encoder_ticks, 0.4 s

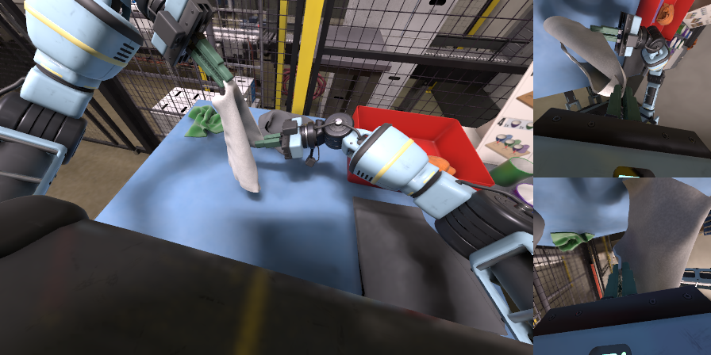R joints 94 14 -77 72 -49 44 -71, 546 130 142, -11 95 -30, -99 -11 -1, 4. L joints 103 41 -41 88 118 -102 56, 504 185 335, -17 -70 -69, 8 -71 70, 6. Torso joints 405. Base. Head 14 54. Camera 185 18 499, 56 14 -81, 25 -97 0
3121,2207,1175,2868,1493,2548,1239,4,3219,2517,1578,3048,3387,893,2691,6,405,0,0,2048,2212,2668

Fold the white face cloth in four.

3163,2237,1144,2910,1471,2537,1303,4,3222,2516,1581,3048,3384,894,2683,7,405,0,0,2048,2212,2668
